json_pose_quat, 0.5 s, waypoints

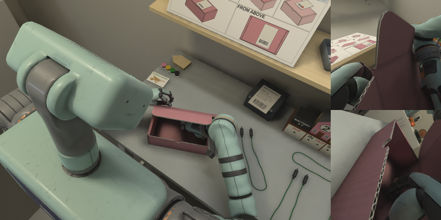R 412 -44 815, 24 4 -97, -9 100 2, 67, tips 12 -2 104, 16 76 105, 4 78 105. L 400 58 939, 52 -52 -67, -48 47 -74, 0, tips 9 -38 103, 19 -36 103, 3 -44 107. Base. Camera -15 -226 1653, 45 32 -83, 59 -81 0
{"right": {"position": [0.412, -0.044, 0.815], "rotation": [0.123, -0.041, 0.991, 0.015], "gripper": 0.067, "thumb": [0.012, -0.002, 0.104], "index": [0.016, 0.076, 0.105], "middle": [0.004, 0.078, 0.105]}, "left": {"position": [0.400, 0.058, 0.939], "rotation": [0.153, -0.354, 0.843, -0.374], "gripper": 0.000, "thumb": [0.009, -0.038, 0.103], "index": [0.019, -0.036, 0.103], "middle": [0.003, -0.044, 0.107]}, "base": [0.000, 0.000, 0.000]}

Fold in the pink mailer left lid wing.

{"right": {"position": [0.396, -0.053, 0.861], "rotation": [0.123, -0.042, 0.992, 0.005], "gripper": 0.062, "thumb": [0.014, 0.002, 0.104], "index": [0.019, 0.076, 0.105]}, "left": {"position": [0.401, 0.058, 0.937], "rotation": [0.153, -0.355, 0.844, -0.373], "gripper": 0.058, "thumb": [0.010, -0.001, 0.103], "index": [0.021, -0.078, 0.106], "middle": [0.003, -0.077, 0.106]}}
